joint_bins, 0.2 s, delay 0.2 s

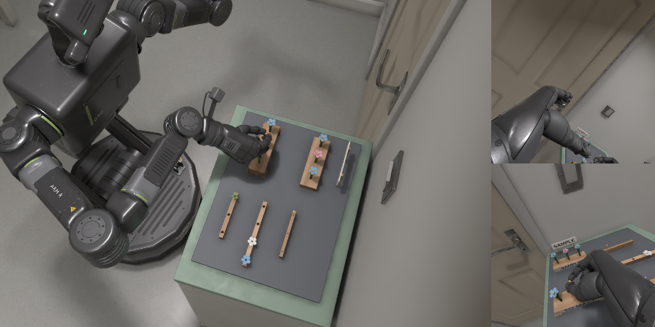R joints 110 18 -92 115 -135 67 -35, 489 128 108, 18 75 -63, 96 -27 -4, 0, tips 15 37 124, 16 55 125, 6 44 71, -10 41 63, -22 40 57. L joints 19 49 79 138 93 -89 84, 285 396 291, 69 -72 -9, -72 -67 -21, 96, tips 15 12 123, 21 -106 124, 4 -106 125, -13 -107 122, -28 -104 102. Torso joints 196. Base. Camera 745 -391 1240, -21 35 -92, 85 53 1

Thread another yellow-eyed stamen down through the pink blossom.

128 128 128 128 127 128 128 0 128 128 128 128 128 128 128 128 128 128 128 128 128 128 128 128 128 128 128 128 128 128 255 128 128 128 128 128 128 128 128 128 128 128 128 128 128 128 128 128 128 128
